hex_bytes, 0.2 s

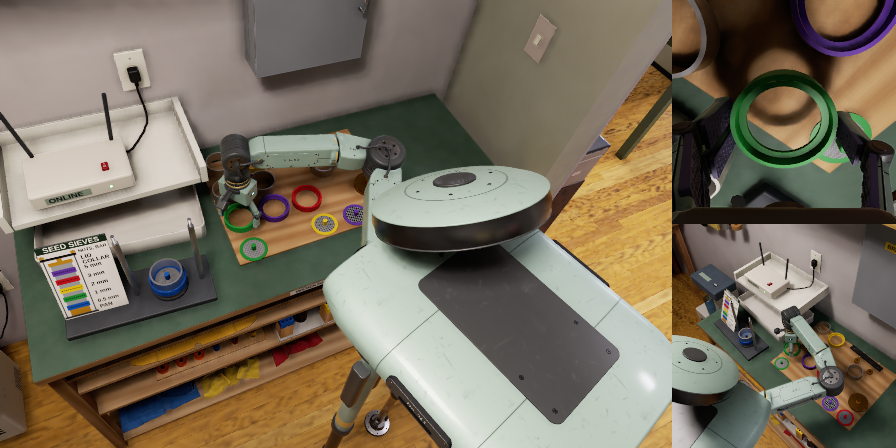R -147 1115 832, 0 100 0, 90 0 -44, 88. Base. Camera 1975, 8 80 59, 99 -11 0

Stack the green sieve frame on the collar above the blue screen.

6749297777FE7F58104F8800800800
